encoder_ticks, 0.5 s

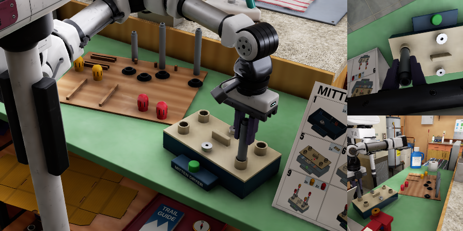R joints 4 103 88 111 77 87 81, 468 -400 145, 0 0 -100, 28 96 0, 20. Torso joints 611. Base. Camera -363 -627 768, 75 36 -56, 45 -90 2
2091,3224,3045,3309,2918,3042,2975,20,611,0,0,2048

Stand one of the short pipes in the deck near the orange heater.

2094,3198,3083,3317,2955,3014,2969,0,611,0,0,2048
